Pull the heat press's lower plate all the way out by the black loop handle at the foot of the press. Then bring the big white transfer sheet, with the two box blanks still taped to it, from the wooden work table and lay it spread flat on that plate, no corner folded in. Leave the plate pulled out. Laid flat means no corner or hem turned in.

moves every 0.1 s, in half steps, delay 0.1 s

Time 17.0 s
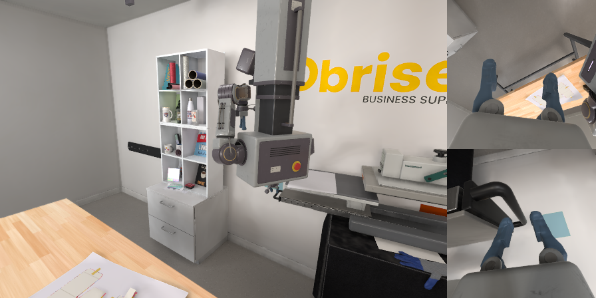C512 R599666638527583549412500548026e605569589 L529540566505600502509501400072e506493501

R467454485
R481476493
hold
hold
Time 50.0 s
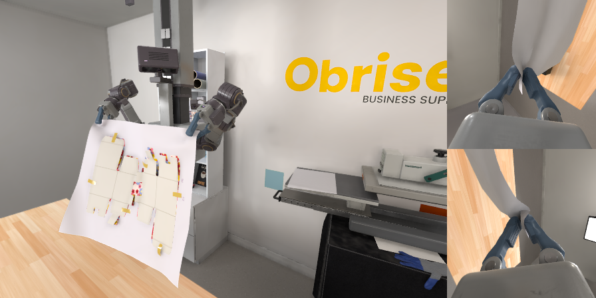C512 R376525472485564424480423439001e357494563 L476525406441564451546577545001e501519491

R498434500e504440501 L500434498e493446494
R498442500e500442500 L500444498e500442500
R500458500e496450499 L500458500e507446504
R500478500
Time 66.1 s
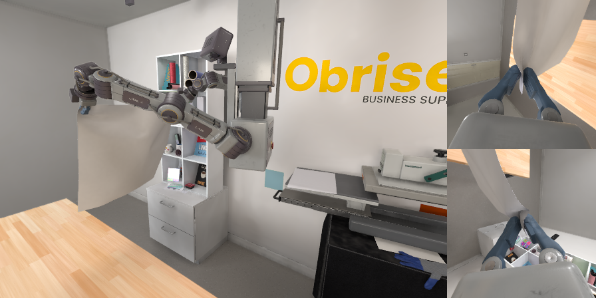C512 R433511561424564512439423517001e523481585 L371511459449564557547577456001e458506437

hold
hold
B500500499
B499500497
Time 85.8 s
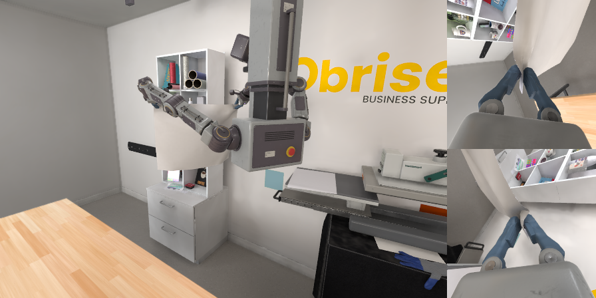C512 R521511610457564564471423557001e599481560 L404511586508564576500577436001e446506508

B499500492
B499499492
B499499492
B498499492
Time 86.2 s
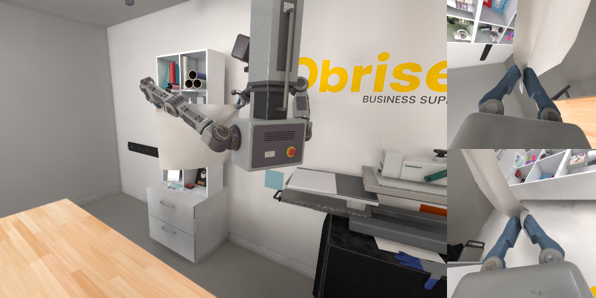C512 R524511611459564565472423558001e601481558 L406511589509564576498577436001e447506510

B498499491
B499499491
B499499491
B498499491
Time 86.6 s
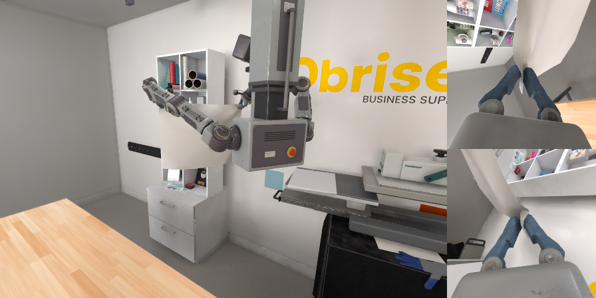C512 R527511611460564566474423558001e603481557 L409511593511564576497577436001e448506512

B498499491
B499499491
B499499491
B499500492
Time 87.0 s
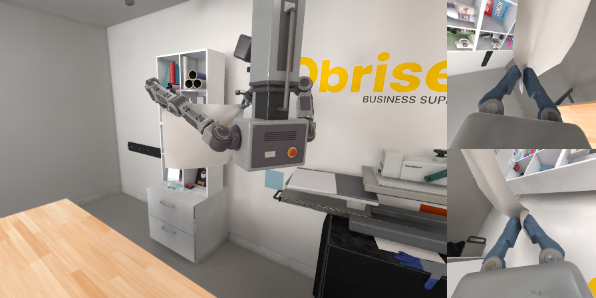C512 R531511611462564567476423559001e605481555 L412511596513564576495577436001e449506515

B499500492
B499499492
B498499492
B498499493
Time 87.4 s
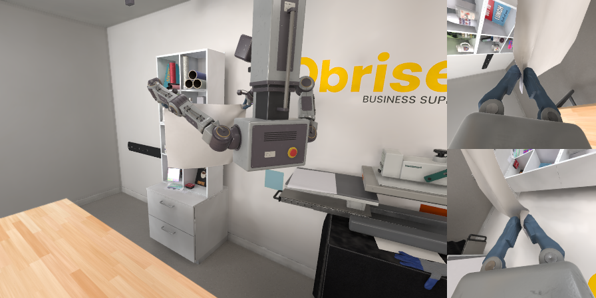C512 R534511611464564568477423560001e607481553 L415511599515564575493577436001e450506517

B499499493
B499499493
B499499494
B499500495
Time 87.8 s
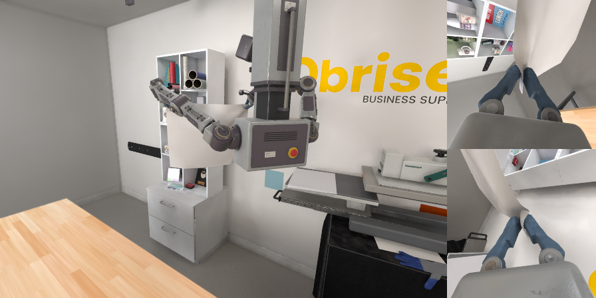C512 R537511611465564569478423560001e609481552 L418511601517564575492577436001e451506519

B500500495
B500500495
B499499496
B499499497
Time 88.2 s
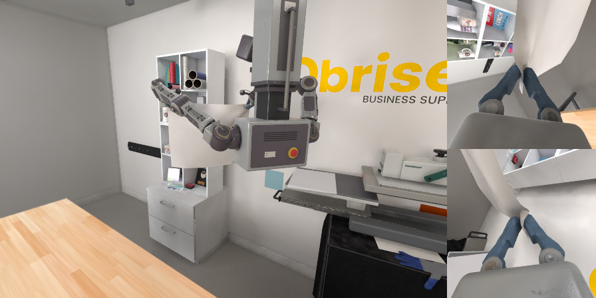C512 R539511611466564569479423560001e610481551 L420511603518564575491577437001e452506520

hold
B500500498
hold
hold
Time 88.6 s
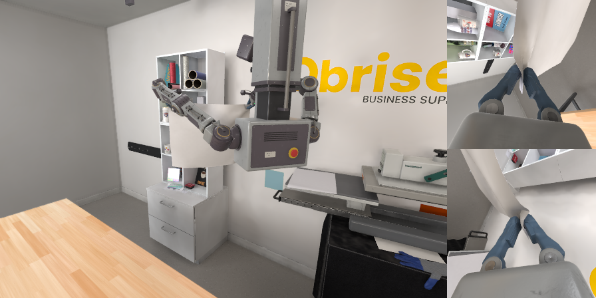C512 R540511611467564570480423561001e611481550 L421511604518564575491577437001e452506521

hold
B500500499
hold
B499500498
B499500497
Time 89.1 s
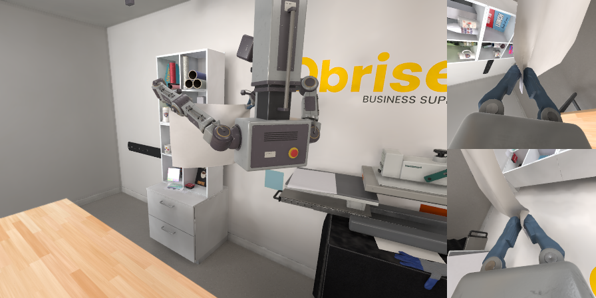C512 R541511611467564570480423561001e611481550 L421511604519564575490577437001e452506521

B499499496
B500499495
B500499495
B499500494
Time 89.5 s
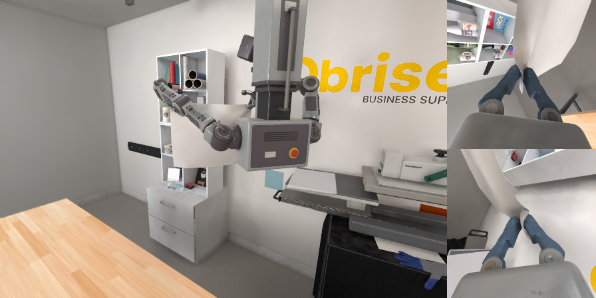C512 R542511611468564570480423561001e612481549 L423511606520564574490577437001e453506522

B499500494
B499499494
B499499493
B499499492
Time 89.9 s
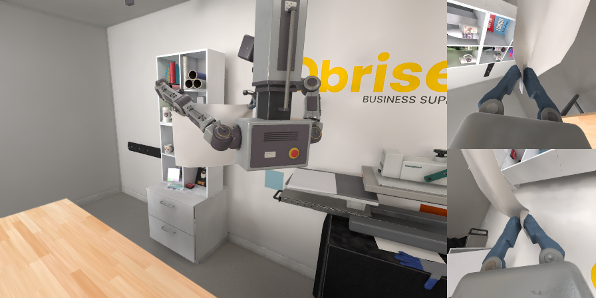C512 R545511611469564571482423561001e613481548 L425511608521564574488577437001e453506523

B499499492
B499499492
B499499492
B498499492
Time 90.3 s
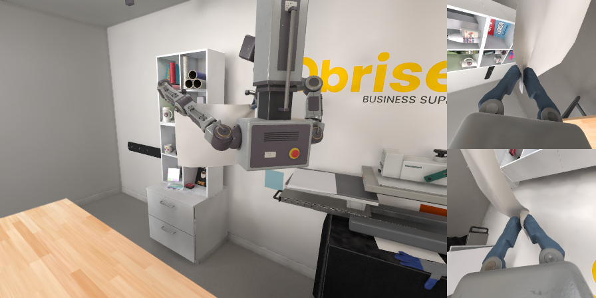C512 R548511611471564571483423562001e615481546 L429511611523564573487577437001e455506526

B498499491
B499499491
B499499491
B499499491
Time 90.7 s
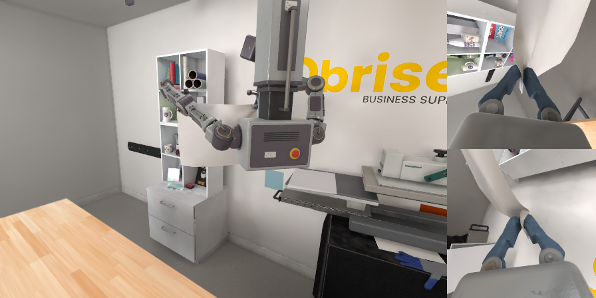C512 R552511611473564572485423562001e617481544 L432511614525564573485577438001e456506528

B499499491
B499499491
B499499491
B498499492
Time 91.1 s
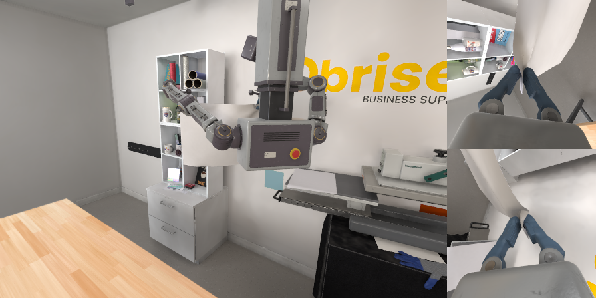C512 R556511610475564573486423562001e619481542 L436511617527564572483577438001e458506530

B498499492
B499499492
B499499492
B499499493
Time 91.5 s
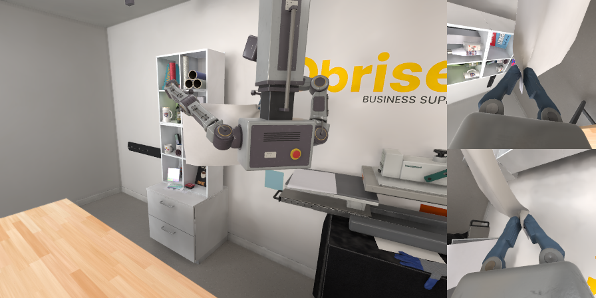C512 R559511610476564574488423563001e620481540 L440511619528564571482577438001e459506532

B499499494
B499499494
B499499494
B500499495
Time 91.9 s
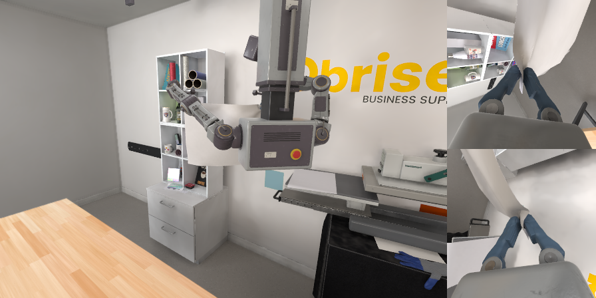C512 R562511609478564574489423563001e622481538 L443511621530564571481577439001e460506534

B500499496
B499500496
B499500496
hold
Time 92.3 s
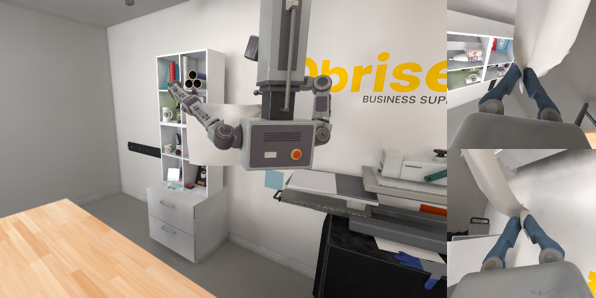C512 R564511609479564574490423563001e623481537 L445511622531564570480577439001e461506535

B500499498
hold
hold
hold
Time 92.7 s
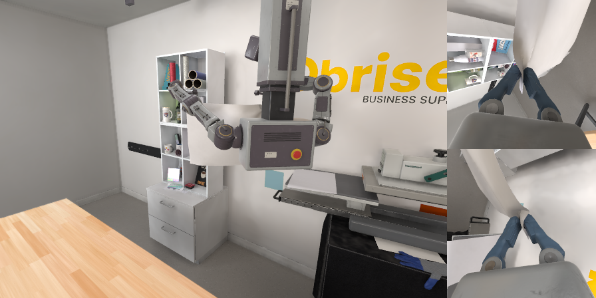C512 R564511609479564574490423563001e623481536 L446511623531564570480577439001e462506535

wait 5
R503502503503500505500 L509488496503500505500
R508506508504498507500 L518472492506498510500
R517512515510496517500 L534446486510496517500
R524516520513492522500 L549424479513494522500
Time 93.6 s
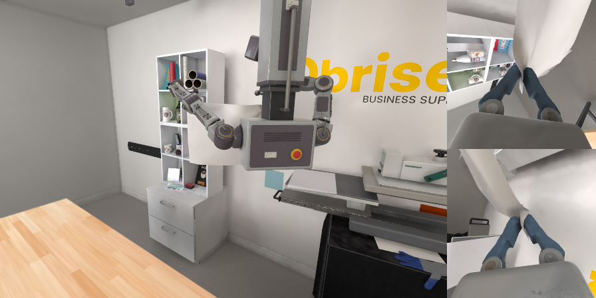C512 R565512610477562575492422562001e625481537 L447509622529564572478577440001e462504534

R530520526517492529500 L561406472516492527500
R534524529519490532500 L566396467519490532500
R536524530520490534500 L569390464520488534500
R536526530520490536500 L569386464520488534500
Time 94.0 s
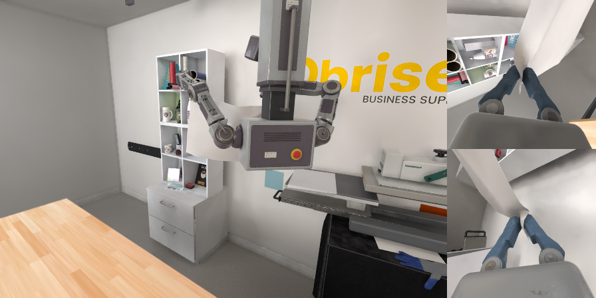C512 R570515614465551579501416555001e636486539 L457495618517560578468578446001e471490525

R536524528522490536500 L571384464520488534500
R536524528522490536500 L571386464520490534500
R536524528520490534500 L570390466520490534500
R534522527519490532500 L568396470519490532500
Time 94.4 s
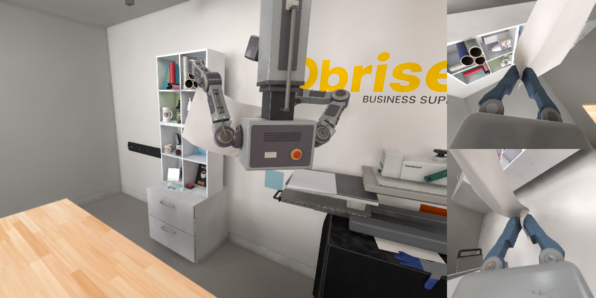C512 R575519618452534581515412545001e650497542 L468477613501553585457577453001e486480516

R530518522516492527500 L556414475516492527500e563488489
R523512516512496519500 L544436482512494519500e546494499
R514508510507498512500 L525462490
hold
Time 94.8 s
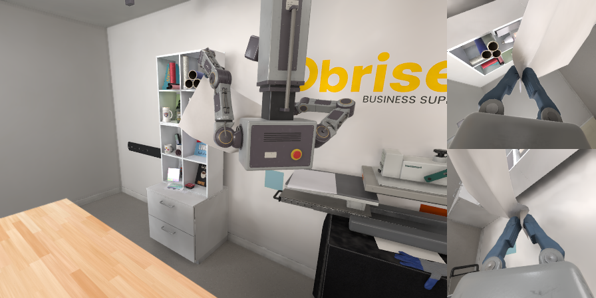C512 R579522622446520581525411539001e659508543 L476464609490545589449574457001e497477513

L504492499501500502500
hold
hold
hold
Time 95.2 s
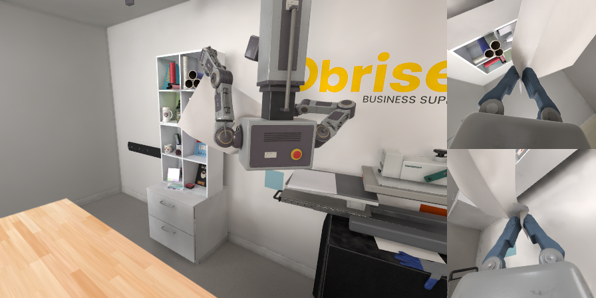C512 R580522622445518581527412538001e660510543 L477462609489544589448574457001e498477513

hold
B499499496
B498497487
B495495474
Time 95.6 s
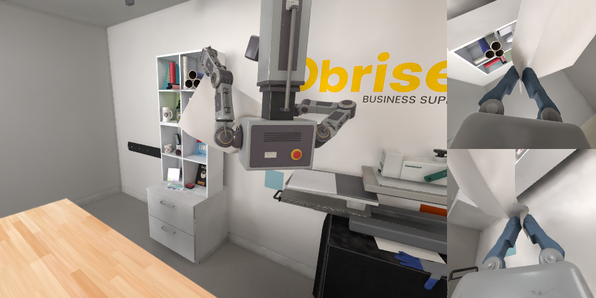C512 R581522622446518582527412538001e660510543 L478462609490544589447574458001e498477513

B493492460
B491490449
B490487440
B488485432
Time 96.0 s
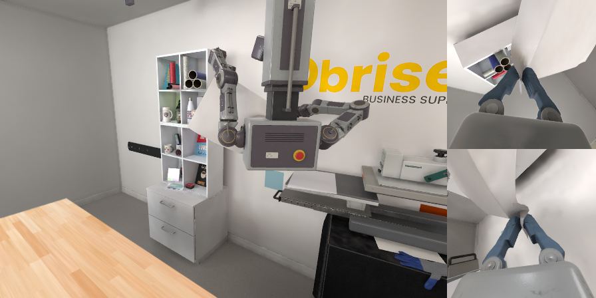C512 R602522615456518588532412534001e669510529 L498462616502544590442574465001e504477518

B488482427
L500500498 B488481424
B490480424
B491480427
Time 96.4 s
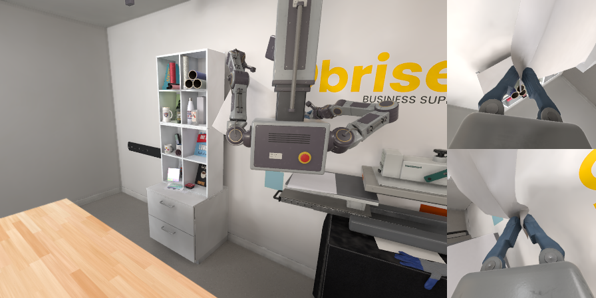C512 R636522598477518596538412526001e682510500 L535462621521544587436574478001e519477524

B493481432
B494482438
B495485447
B497488458
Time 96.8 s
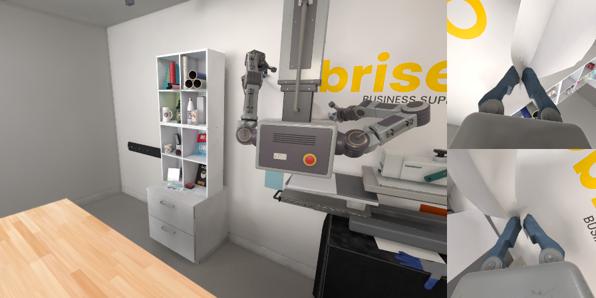C512 R664522577496518598543412518001e690510471 L570462620538544581433574491001e535477528

B498491470
B499495484
hold
hold
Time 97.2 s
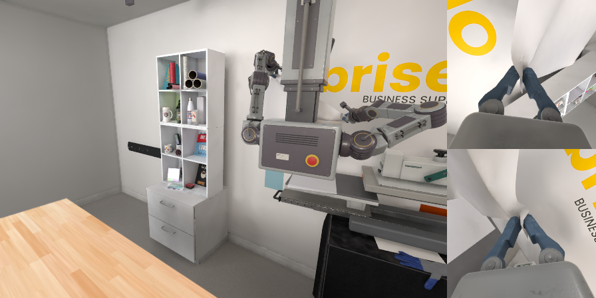C512 R674522568504518598544412515001e692510457 L583462618544544578432574497001e543477529

hold
hold
hold
hold
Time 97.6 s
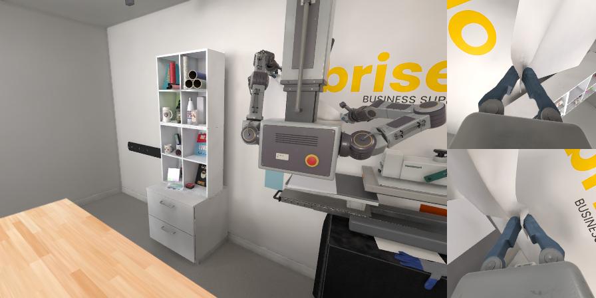C512 R674522569504518598544412515001e691510457 L583462618544544578432574497001e543477529

hold
R507498504499500496500 L505510505499500498500
R516494508500500494500 L509522513500500494500
R532490519497502487500 L520544526497502487500
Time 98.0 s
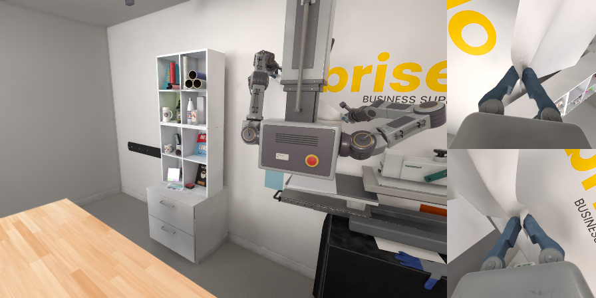C512 R674522569504519598543411515001e691510457 L583463619545544578433574496001e543477529

R547486526497502481500 L528564536497502479500
R563480537495502472500 L537586549495502472500
R574478542494502467500 L543602558494502467500
R581476545493504463500 L548612564495502464500
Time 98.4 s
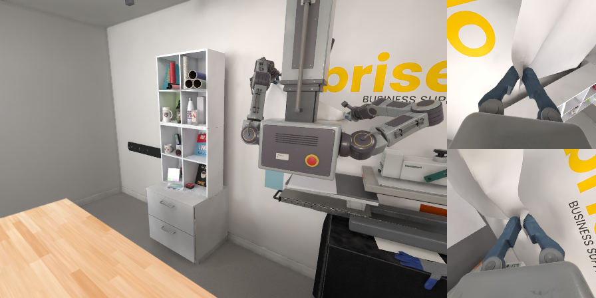C512 R682519573507520598533407517001e691508460 L588473625550541576442581495001e545477529

R585474548493504463500 L551618567493502463500
R587474549493504461500 L551620567493502461500
R587474549495504462500 L551620567493504461500e521532565
R584476550497504462500 L551616569497504462500
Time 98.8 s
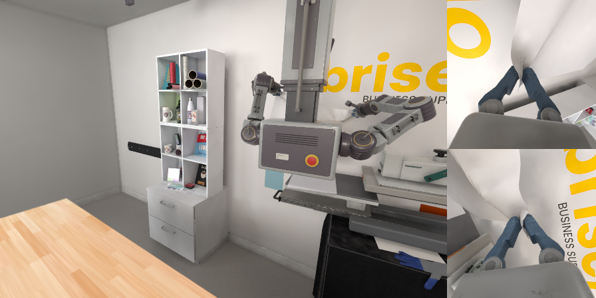C512 R695516581512522597515403520001e689505466 L596491635558533574459591493001e549479535

R583480554499504463500 L552608571501504463500
R581488564507504465500 L553594577507502465500
R576500573517504467500 L555580584515502467500
R573512585526504471500 L557562591526502471500
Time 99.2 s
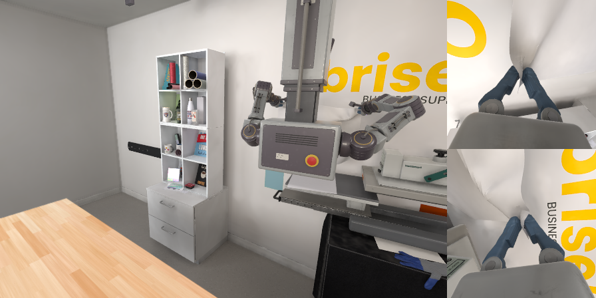C512 R708513590518519597496402520001e686505475 L604508647565520573477597494001e552486547

R567522593534502473500 L560550598534500473500
R561532592535502478500 L557544593535500476500
R554542582532502481500 L551546585532500481500
R540556562 L537554565
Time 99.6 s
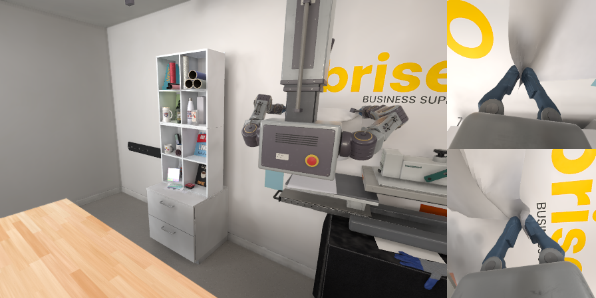C512 R719516604520501598483402505001e684515491 L614516661567500574490599509001e556503563

R528568542510500494500 L526564544508500494500
R514580518495500503500 L512574518493500502500
R502586499482500512500 L502582499481500510500
R494588482471502517500 L492586482471500515500
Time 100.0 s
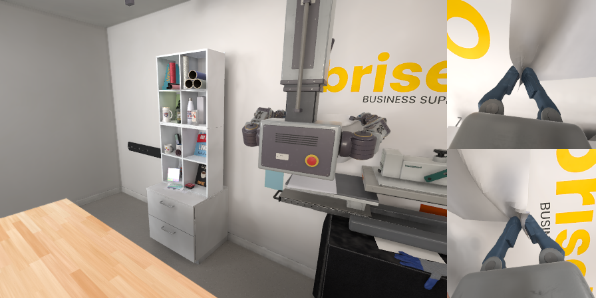C512 R723526610520497598481402501001e678530505 L618526668567496574492599513001e558521571

R488586468464502520500 L487586470464500520500
R480584458460500521500 L479584460461500523500
R476584448457500522500 L475582450459500525500e505444472
R471584443457500524500 L473582446457500524500e506448468
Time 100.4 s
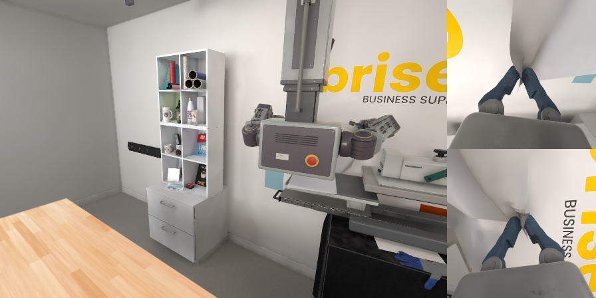C512 R721538607520514597490402516001e683525499 L616538664567513573484599497001e558515569

R470586441455500524500 L470586441455498524500
R468590438455500524500 L468590440455498524500
R466596438455500524500 L466596438457500524500
R467600436457500524500 L464600437457500524500
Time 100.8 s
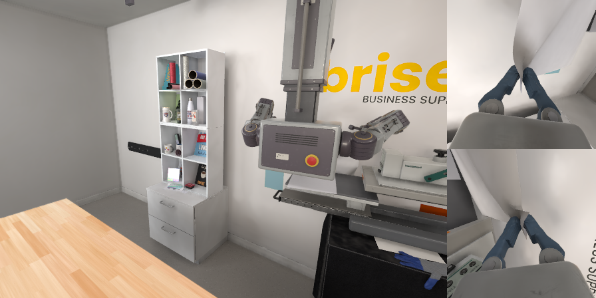C512 R716553597516541590503409541001e686519491 L611553654563541567470591472001e559508565

R467600436457500524500 L467600436457500524500
R468594438461500523500 L468594438459500523500
R471584445464500520500 L473584446464500520500
R478566457471500515500 L478564457473500516500
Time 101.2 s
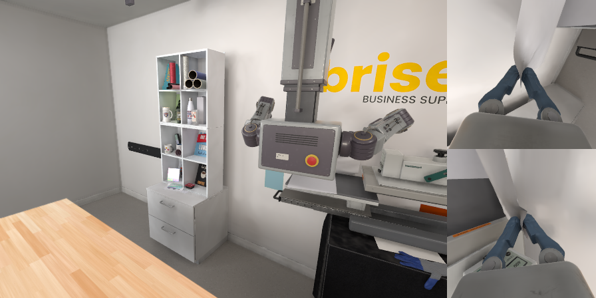C512 R711569587510561578514421560001e688518488 L606569644556562555460579453001e560506564

R483546469479500511500 L483546469481500512500
R490528481 L490528481488500507500
hold
hold
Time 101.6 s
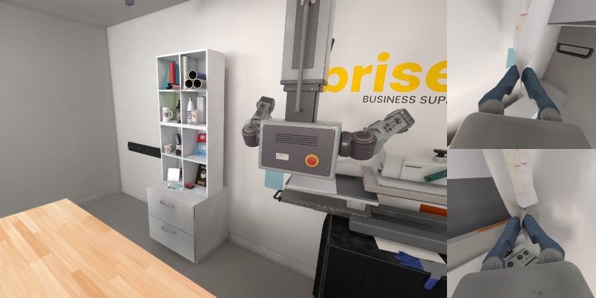C512 R708576582506570571519429568001e688518487 L603576640552570548455571446001e560506563

hold
hold
hold
hold
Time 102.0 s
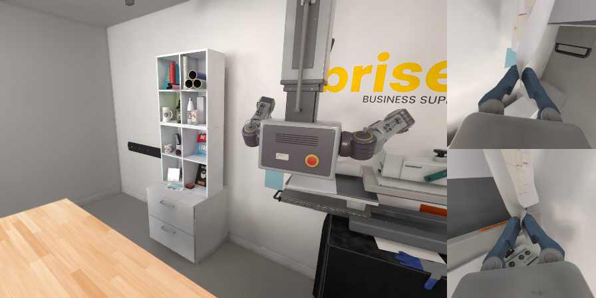C512 R708576582506570571519430568001e688518487 L603576639552571548455570445001e560506563

hold
hold
hold
hold
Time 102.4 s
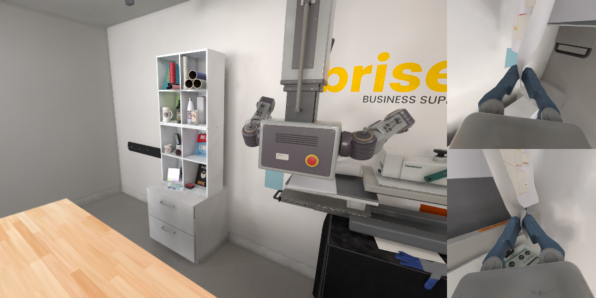C512 R708576582506570571519430568001e688518487 L603576639552571548455570445001e560506564

hold
hold
hold
hold
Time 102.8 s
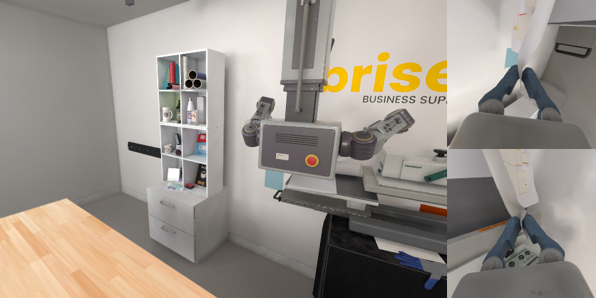C512 R708576582506570571519430568001e688518487 L603576639552571548455570445001e560506564

hold
hold
hold
hold
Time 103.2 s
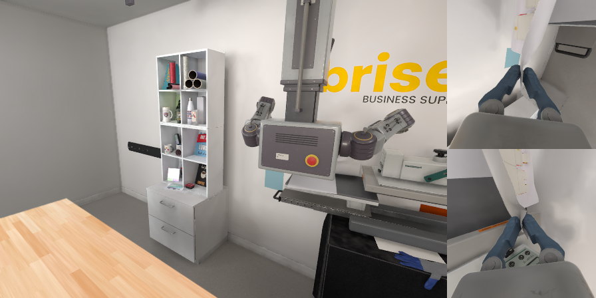C512 R708576582506570571519430568001e688518487 L603576639552571548455570445001e560506564

hold
hold
hold
hold
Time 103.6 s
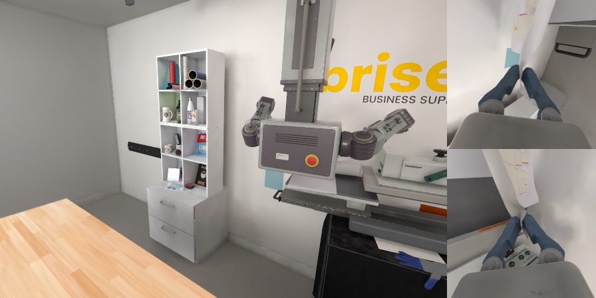C512 R708576582506570571519430568001e688518487 L603576639552571548455570445001e560506564

hold
hold
hold
hold
